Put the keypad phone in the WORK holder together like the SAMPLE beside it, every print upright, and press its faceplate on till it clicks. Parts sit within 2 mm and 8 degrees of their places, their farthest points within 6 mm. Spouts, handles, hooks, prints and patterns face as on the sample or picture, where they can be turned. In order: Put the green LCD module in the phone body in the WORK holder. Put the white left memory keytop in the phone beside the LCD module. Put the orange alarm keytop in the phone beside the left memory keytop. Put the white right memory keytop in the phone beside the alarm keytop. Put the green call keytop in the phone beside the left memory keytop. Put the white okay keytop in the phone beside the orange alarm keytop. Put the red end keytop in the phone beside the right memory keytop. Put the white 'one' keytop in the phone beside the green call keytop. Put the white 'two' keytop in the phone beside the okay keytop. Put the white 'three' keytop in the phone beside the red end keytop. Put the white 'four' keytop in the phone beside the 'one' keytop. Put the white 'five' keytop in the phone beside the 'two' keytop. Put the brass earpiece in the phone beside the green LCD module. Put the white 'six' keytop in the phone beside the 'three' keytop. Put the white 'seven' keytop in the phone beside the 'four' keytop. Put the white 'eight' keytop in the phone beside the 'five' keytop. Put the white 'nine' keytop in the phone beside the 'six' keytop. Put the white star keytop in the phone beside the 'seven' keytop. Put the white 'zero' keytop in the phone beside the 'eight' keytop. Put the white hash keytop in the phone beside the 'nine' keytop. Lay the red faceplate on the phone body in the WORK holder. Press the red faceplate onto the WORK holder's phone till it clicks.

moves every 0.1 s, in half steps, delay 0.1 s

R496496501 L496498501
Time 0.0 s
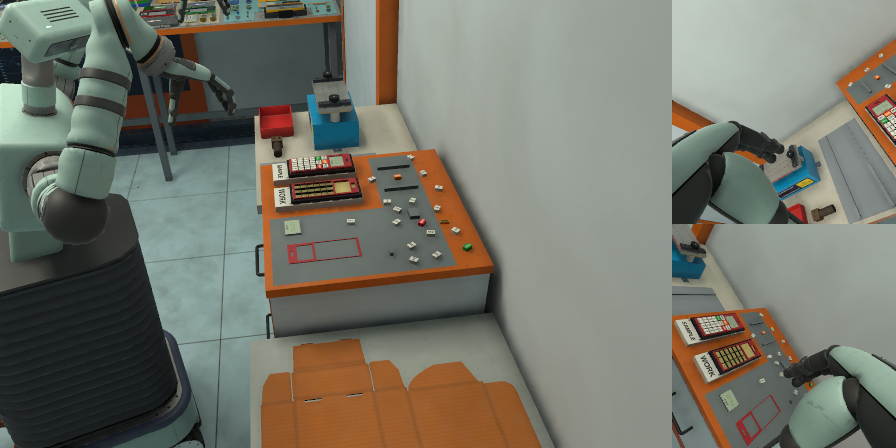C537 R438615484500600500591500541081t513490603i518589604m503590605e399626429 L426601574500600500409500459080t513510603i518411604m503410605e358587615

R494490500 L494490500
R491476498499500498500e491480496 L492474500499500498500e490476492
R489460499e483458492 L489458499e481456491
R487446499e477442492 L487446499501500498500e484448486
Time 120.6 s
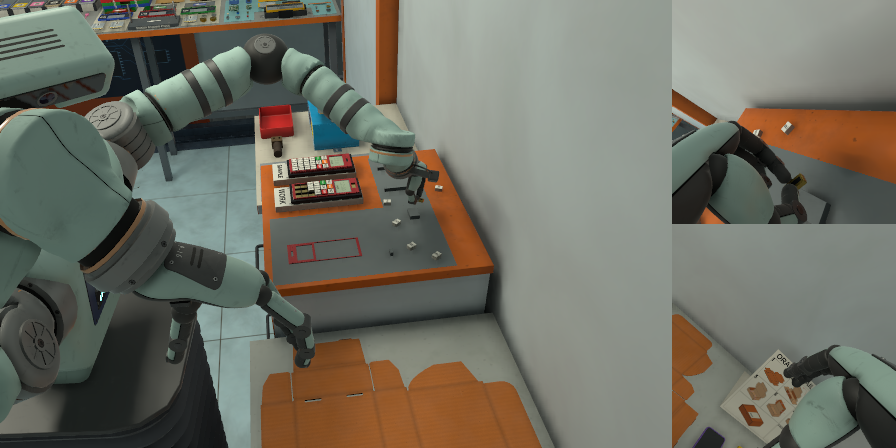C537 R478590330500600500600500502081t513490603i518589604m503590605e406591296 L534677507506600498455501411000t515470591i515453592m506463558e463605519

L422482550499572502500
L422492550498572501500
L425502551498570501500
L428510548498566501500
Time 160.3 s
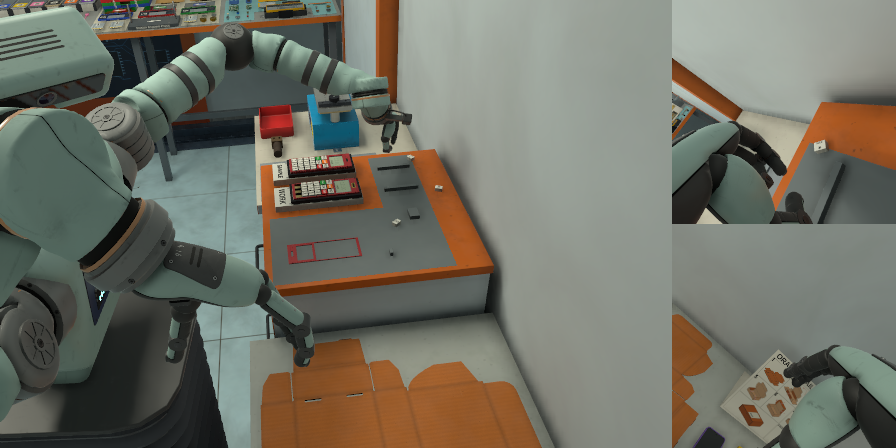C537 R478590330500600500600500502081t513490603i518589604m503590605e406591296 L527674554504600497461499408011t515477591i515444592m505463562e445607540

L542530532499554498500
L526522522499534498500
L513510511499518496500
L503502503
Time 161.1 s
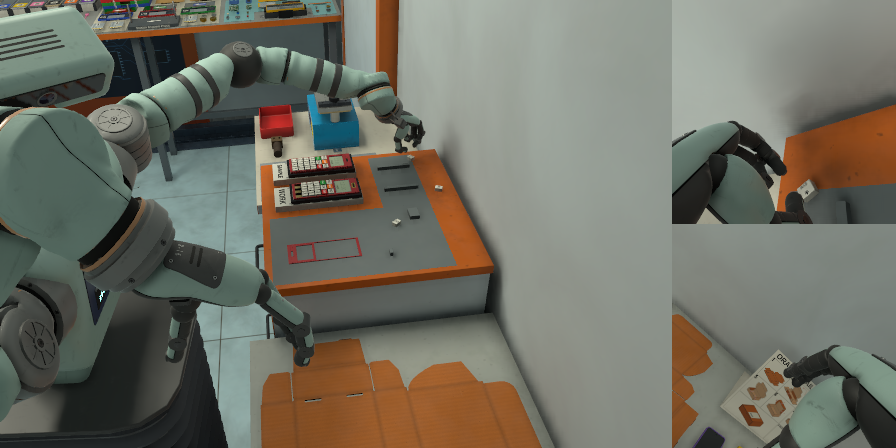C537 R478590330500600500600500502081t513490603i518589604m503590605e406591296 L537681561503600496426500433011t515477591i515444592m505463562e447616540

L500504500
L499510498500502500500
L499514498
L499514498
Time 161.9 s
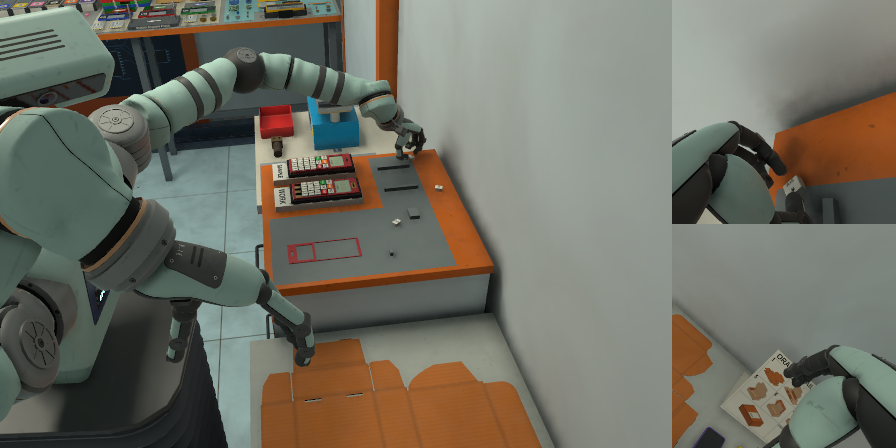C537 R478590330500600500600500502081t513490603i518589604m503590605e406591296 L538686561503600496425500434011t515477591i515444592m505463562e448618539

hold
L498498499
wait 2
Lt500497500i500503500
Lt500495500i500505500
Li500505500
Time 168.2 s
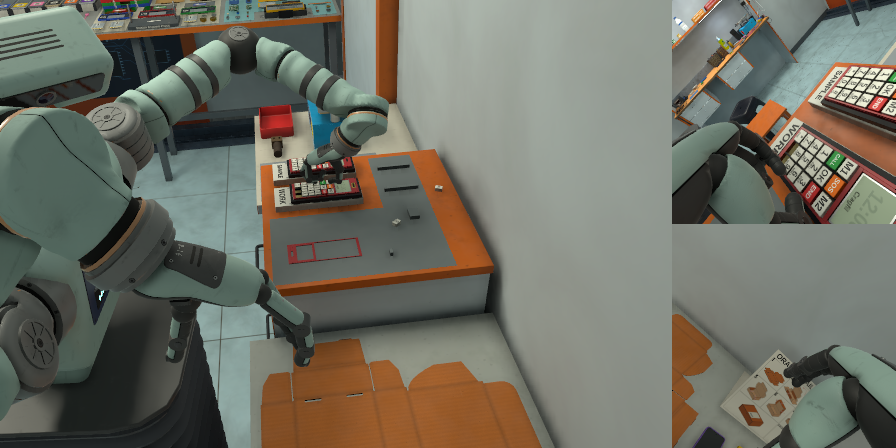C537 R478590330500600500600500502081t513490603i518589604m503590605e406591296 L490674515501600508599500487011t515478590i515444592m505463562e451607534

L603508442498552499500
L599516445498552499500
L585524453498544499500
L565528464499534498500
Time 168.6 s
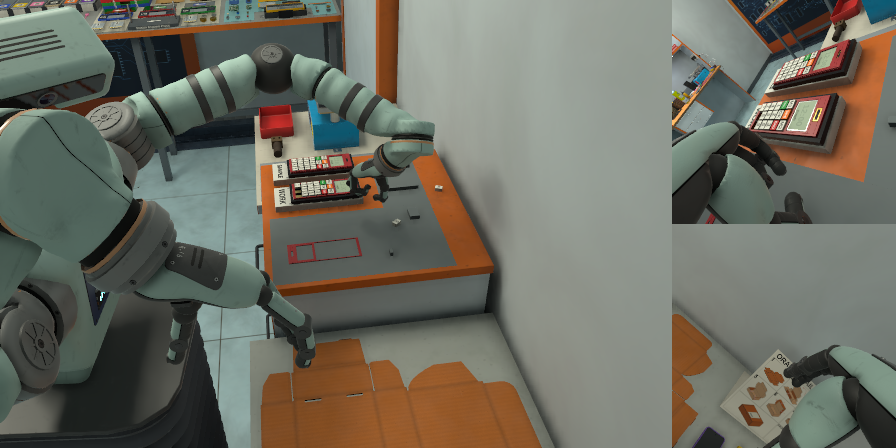C537 R478590330500600500600500502081t513490603i518589604m503590605e406591296 L513676502502600505587501450011t515477590i515444592m505463562e468608511

L540522479499522498500
L518512491499512498500
L504504499
hold
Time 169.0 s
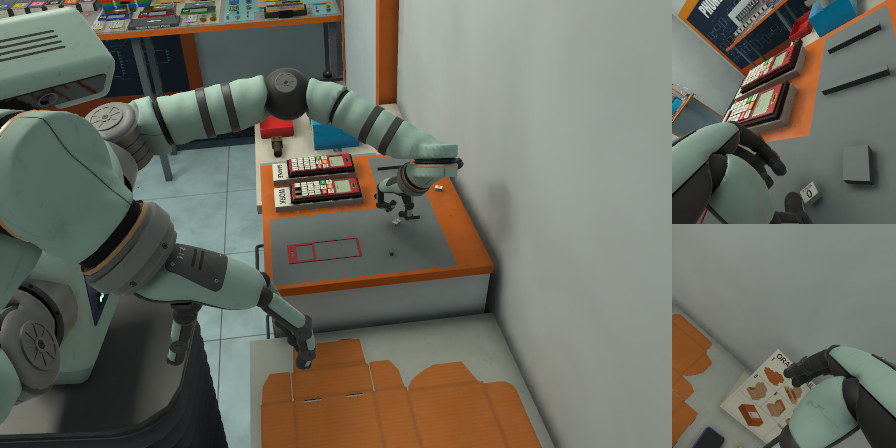C537 R478591329500600500600500502081t513490603i518589604m503590605e406591296 L523681496502600504576501435011t515477590i515444592m505463562e474614499

L497498503499500498500
hold
hold
L499504502
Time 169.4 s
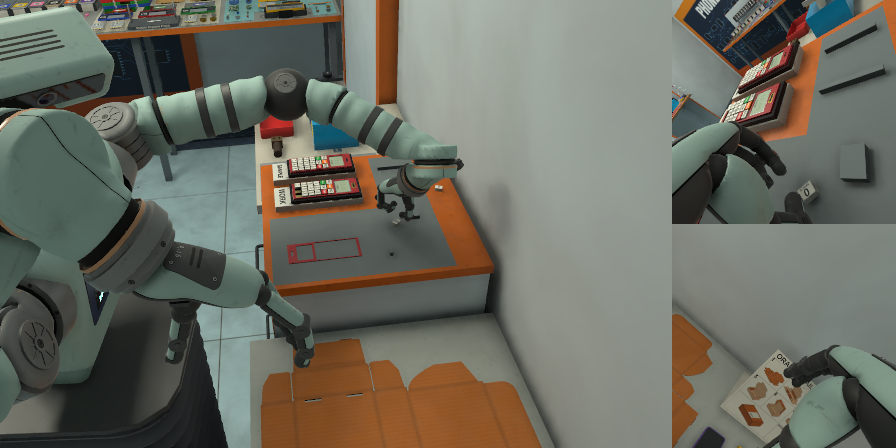C537 R478590330500600500600500502081t513490603i518589604m503590605e406591296 L524681496503600504576500435011t515477590i515444592m505463562e474614499

L499512502
L497516503
L497516503
L499512502
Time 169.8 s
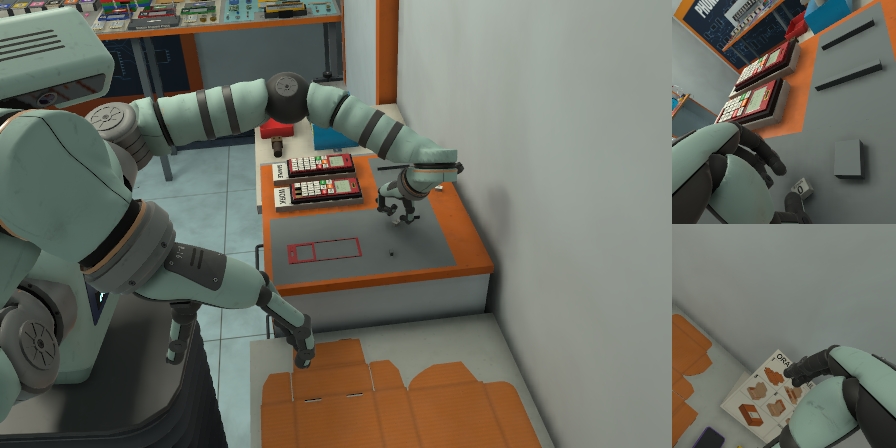C537 R478590330500600500600500502081t513490603i518589604m503590605e406591296 L524684496503600504576500435011t515477590i515444592m505463562e474616499

L498506501
L496502501
hold
L497500503
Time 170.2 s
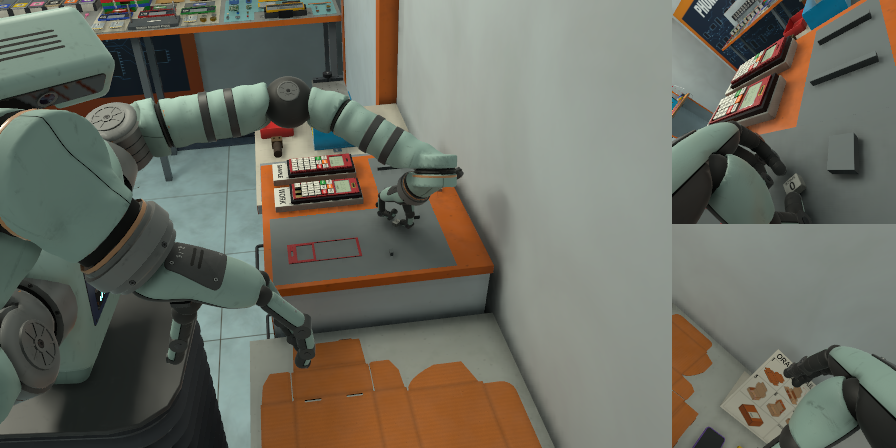C537 R478590330500600500600500502081t513490603i518589604m503590605e406591296 L524686496503600504576500435011t515477590i515444592m505463562e474617498

hold
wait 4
L497496503
hold
hold
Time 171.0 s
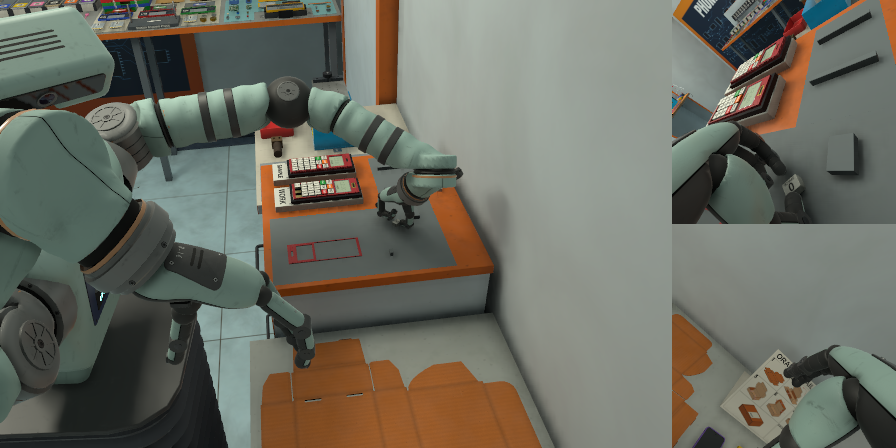C537 R478590330500600500600500502081t513490603i518589604m503590605e406591296 L524686496503600504576500435011t515477590i515444592m505463562e474617499

hold
Lt500495500i500505500
hold
Li501505500
Li501505500
Li501505500
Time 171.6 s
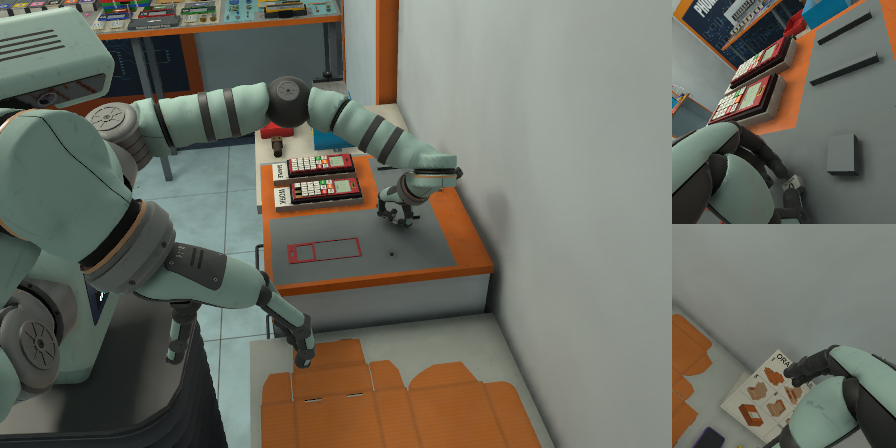C537 R478590330500600500600500502081t513490603i518589604m503590605e406591296 L524686496503600504576500435005t515473590i515448592m505463562e474617499

Lt500499500i500505500
Lt500498500i500505500
Lt500500499i500502499
Lt500499499m500500498
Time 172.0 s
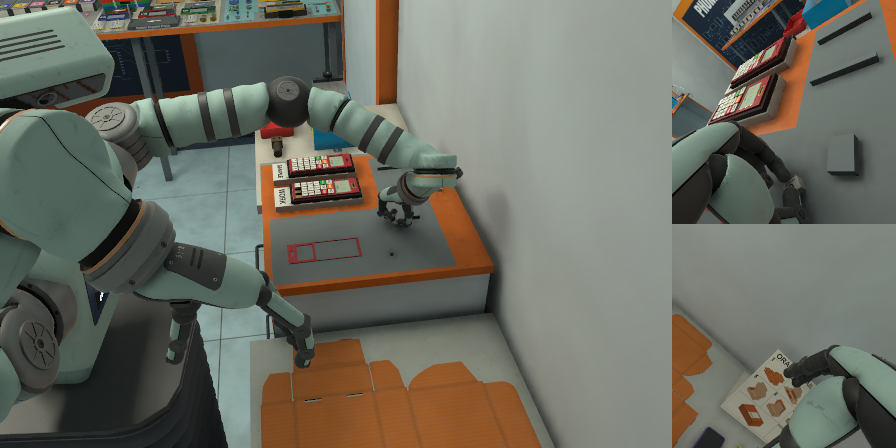C537 R478590330500600500600500502081t513490603i518589604m503590605e406591296 L524686496503600504576500435002t515473591i515453593m506463562e474617499

Lt501497499i501504498m500500497
Lt501496499
L496494501m500500497
L489484505500496500500
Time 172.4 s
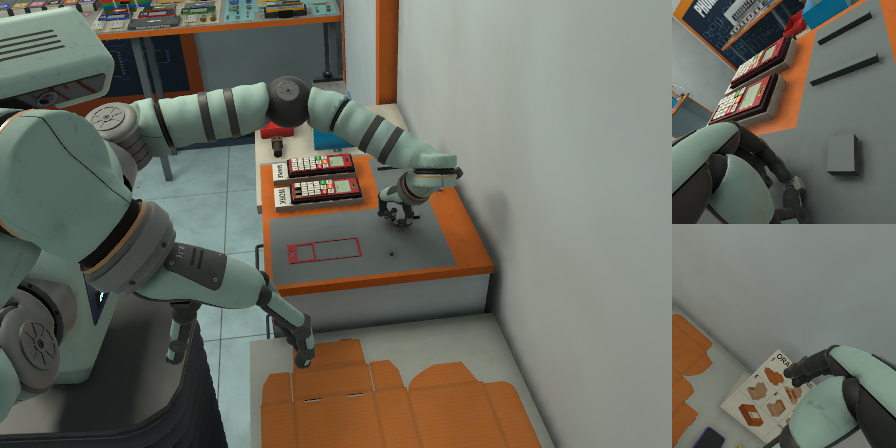C537 R478590330500600500600500502081t513490603i518589604m503590605e406591296 L524686496503600504576500435002t515473591i516453592m506463560e474617499

L476472512500490500500
L454462522499480498500
L428456533499466498500
L408458543502456499500
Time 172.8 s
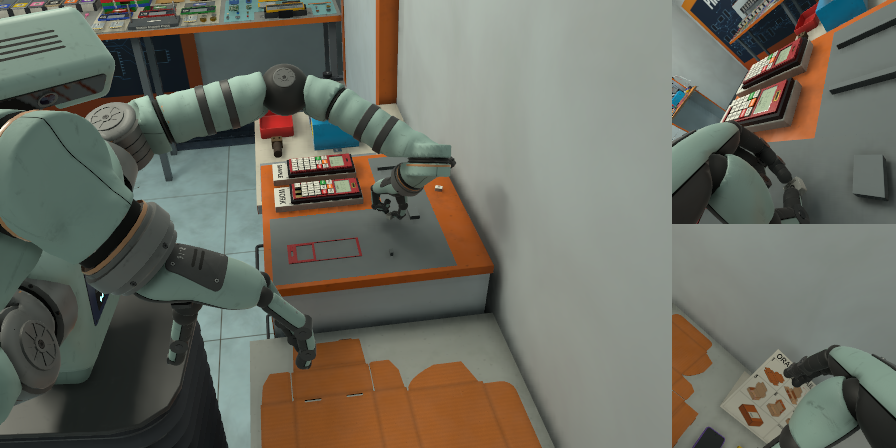C537 R478591329500600500600500502081t513490603i518589604m503590605e406591296 L519681498504600505581500441002t515473591i516453593m506463558e471612505

L393466551502448501500
L388478552501446502500
L388490552501444502500
L393498551502446501500
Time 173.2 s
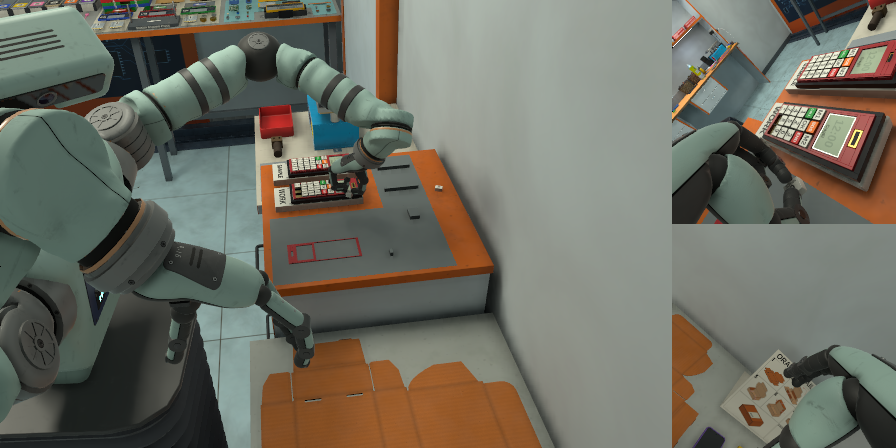C537 R478590330500600500600500502081t513490603i518589604m503590605e406591296 L497674508503600507597499474002t515473591i516453593m506463558e458606527

L401502547502450501500
L419508538501460502500
L445514525501474502500
L469516514501484502500
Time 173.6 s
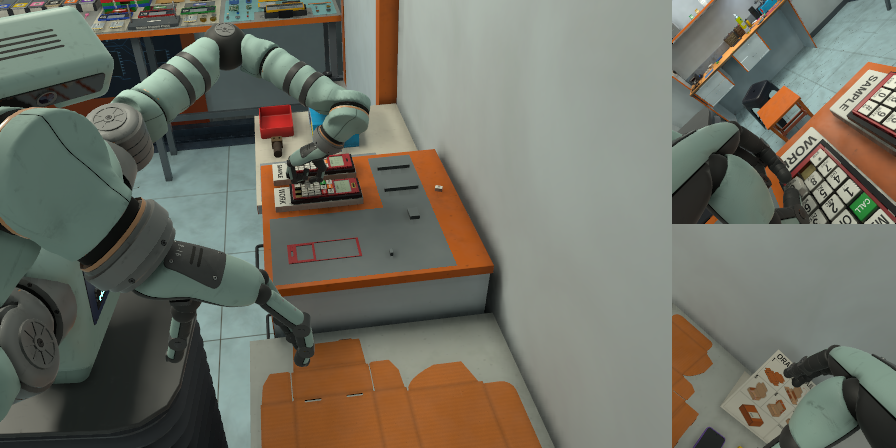C537 R478590330500600500600500502081t513490603i518589604m503590605e406591296 L476675518500600509600499510002t515473591i516453593m506463558e439607543

L487512506
hold
hold
L498498501
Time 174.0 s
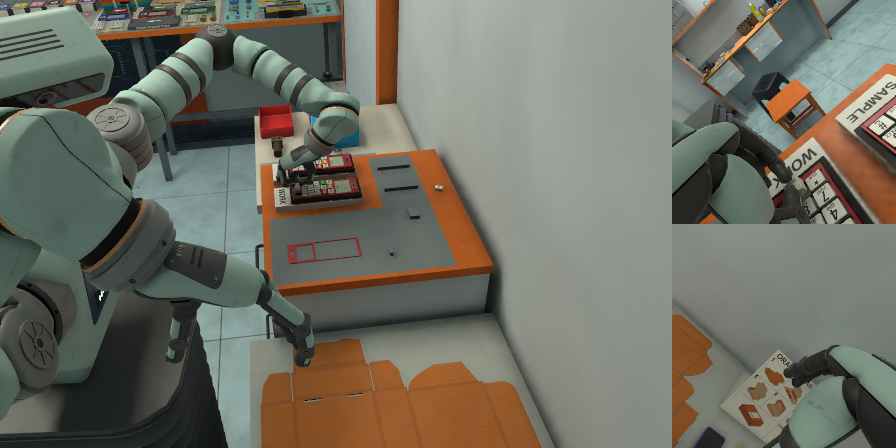C537 R478590330500600500600500502081t513490603i518589604m503590605e406591296 L472678520499600509599500517002t515473591i516453593m506463558e436608546

hold
hold
L498498501
L498500501
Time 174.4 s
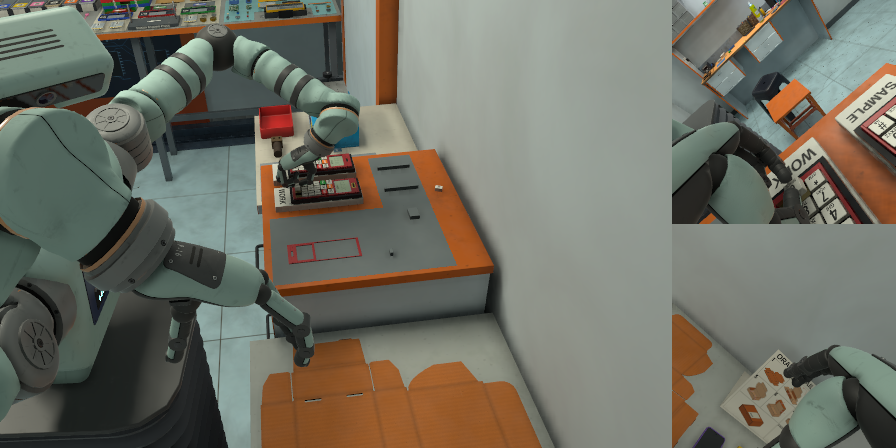C537 R478590330500600500600500502081t513490603i518589604m503590605e406591296 L472678520499600509599500517002t515473591i516453593m506463558e436608546

L498502501
L498504501
L498504499
L498502499
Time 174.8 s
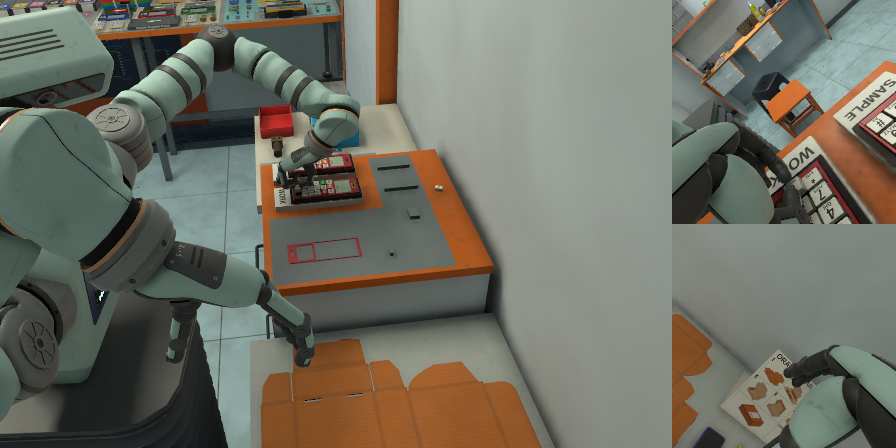C537 R478590330500600500600500502081t513490603i518589604m503590605e406591296 L472679520499600509599500517002t515473591i516453593m506463558e436609546

L498502501
hold
L498500501
hold
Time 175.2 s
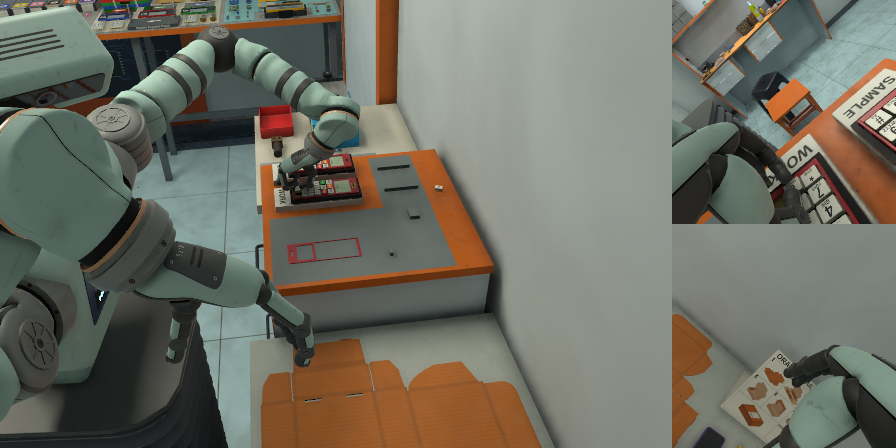C537 R478590330500600500600500502081t513490603i518589604m503590605e406591296 L472680520499600509599500517002t515473591i516454593m506463558e436609546

hold
hold
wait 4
L498496499t500498499i500502499
Lt500499500i500501500
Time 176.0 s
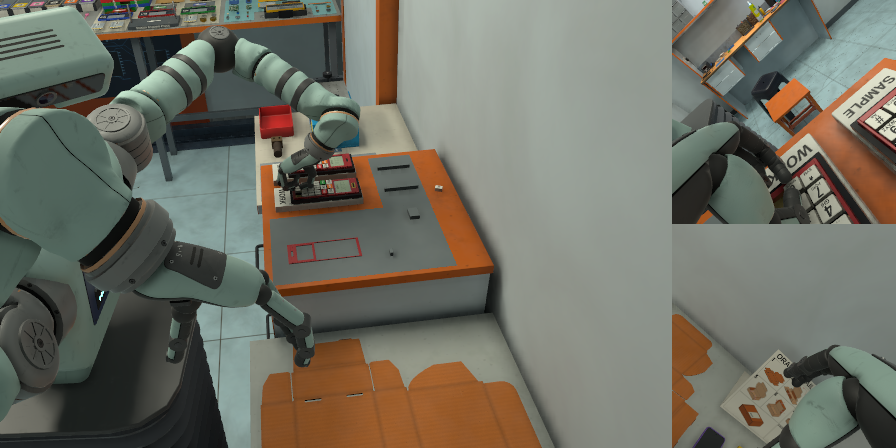C537 R478590330500600500600500502081t513490603i518589604m503590605e406591296 L472680520499600509599500517002t515473591i516454593m506463558e436609546

L498494501t500501500i500499500
L498494501t500502500i500498500
L498490501500496500500t500503500i500497500
L498484501500490500500t500506500i499491500m500500502
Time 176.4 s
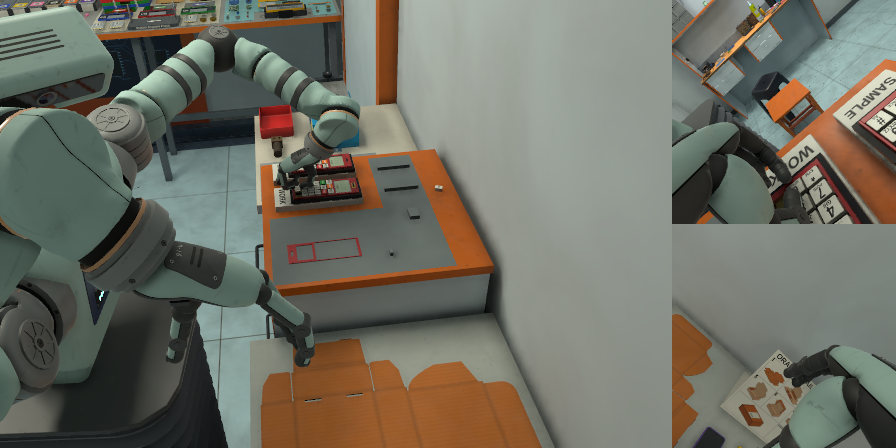C537 R478590330500600500600500502081t513490603i518589604m503590605e406591296 L472679520499600509599500517004t515474591i516452593m506463558e436609546

L500476500500476500500t500507500i499490499m500500503
L500470500500460500500t500503500i499492499m500500504
L504478501498444499500
L511490503498432499500
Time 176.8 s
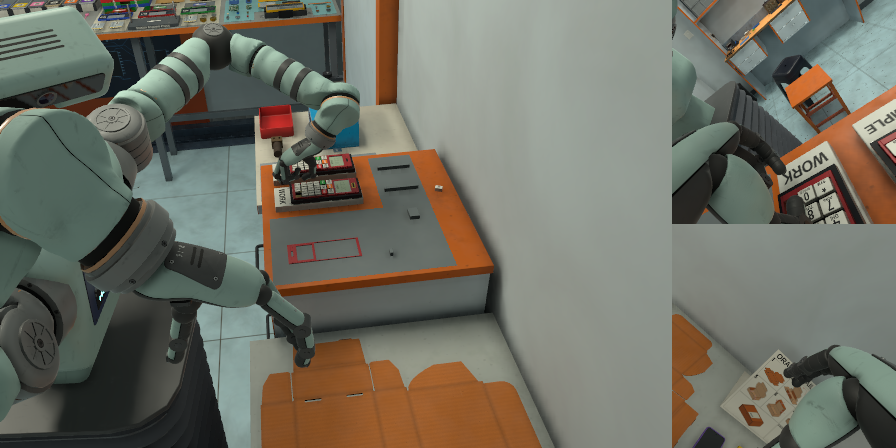C537 R478590330500600500600500502081t513490603i518589604m503590605e406591296 L473674520497600509592500540014t515480591i515443592m506463561e434608547

L532496504500426500500
L553496507500424500500
L574498507499426498500
L587498508499426496500
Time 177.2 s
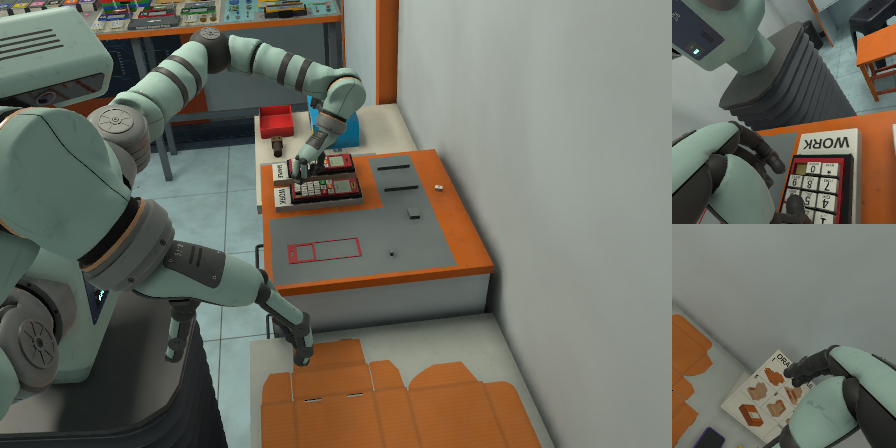C537 R478590330500600500600500502081t513490603i518589604m503590605e406591296 L482674521493600505556500583014t515479591i514442592m506463562e432611548

L591498507499426496500
L591498509499424496500
L591498509501424498500
L591496509501426498500
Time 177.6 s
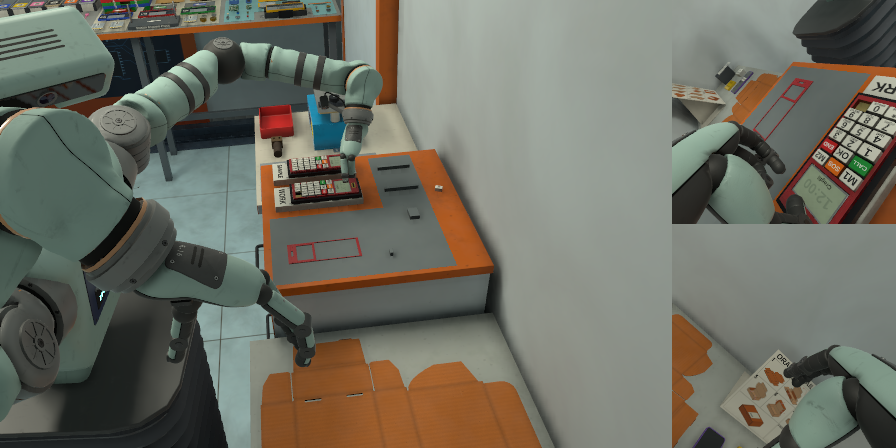C537 R478590330500600500600500502081t513490603i518589604m503590605e406591296 L502674523492600500502500600014t515479591i514442592m506463562e438616546

L593496508501426496500
L593498508501424496500
L593498508503424495500
L593500508503426497500
